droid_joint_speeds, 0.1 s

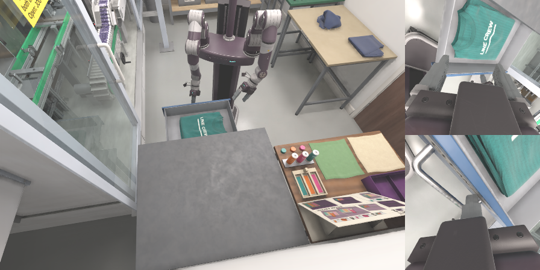R joints -3 39 81 77 4 -42 -88, 335 -185 81, 44 -3 -90, 90 -5 44, 0. L joints 15 23 27 120 -88 -29 109, 401 172 305, 29 -42 -86, 48 -72 50, 85. Torso joints 821. Base. Camera 1328 173 1302, -50 -14 -85, -26 97 -1

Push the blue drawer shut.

[-0.13, 0.13, -0.12, -0.21, 0.01, 0.03, 0.02, 1.00, 0.00, 0.00, 0.00, 0.00, 0.00, 0.00, 0.00, 0.09, 0.000, 0.000, 0.000, 0.00]
